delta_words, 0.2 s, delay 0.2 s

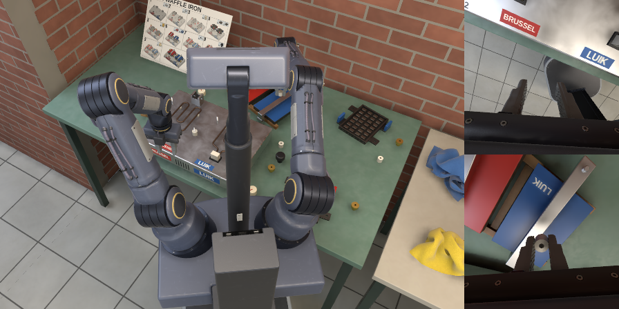R 179 1173 1229, 0 100 0, 99 0 -13, 19. L -236 1109 886, 0 100 0, 98 0 -22, 42. Base. Camera 2096, -1 79 61, 100 1 0

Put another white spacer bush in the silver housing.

R left 108 up 20 near 27 ccw 43 close 19 L right 0
